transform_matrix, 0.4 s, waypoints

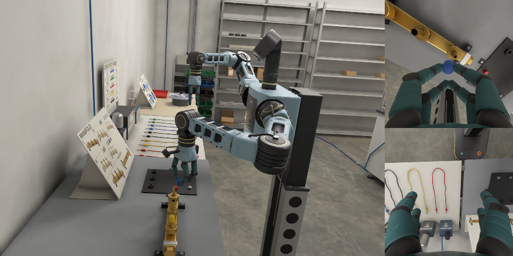R 363 -306 300, 0 0 -100, 0 100 0, 112, tips 19 -66 131, 19 66 131, -19 66 131, -19 -66 131. L 390 307 143, 1 -1 -100, 54 -84 1, 14, tips 19 14 130, 19 -17 130, -19 -5 131, -19 5 131. Base. Camera 396 1271 639, -2 -95 -30, -100 0 7
right matrix: -1.000 0.001 -0.002 0.363 0.001 1.000 0.002 -0.306 0.002 0.002 -1.000 0.300; gripper: 0.112; thumb: 0.019 -0.066 0.131; index: 0.019 0.066 0.131; middle: -0.019 0.066 0.131; ring: -0.019 -0.066 0.131
left matrix: 0.842 0.539 0.005 0.390 0.539 -0.842 -0.008 0.307 0.000 0.010 -1.000 0.143; gripper: 0.014; thumb: 0.019 0.014 0.130; index: 0.019 -0.017 0.130; middle: -0.019 -0.005 0.131; ring: -0.019 0.005 0.131
base: 0.000 0.000 0.000

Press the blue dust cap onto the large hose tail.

right matrix: -1.000 0.002 -0.002 0.363 0.002 1.000 0.000 -0.305 0.002 0.000 -1.000 0.300
left matrix: 0.993 0.121 0.003 0.388 0.121 -0.993 -0.001 0.392 0.003 0.001 -1.000 0.154; gripper: 0.000; thumb: 0.019 -0.005 0.121; index: 0.019 0.012 0.115; middle: -0.019 0.025 0.111; ring: -0.019 -0.024 0.111
